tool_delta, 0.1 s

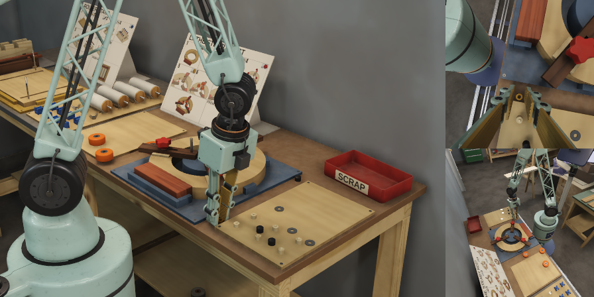R -16 809 1325, -12 98 12, 71 0 71, 25. Camera 827, 0 43 90, 100 1 0

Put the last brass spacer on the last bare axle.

R500500500500500500483
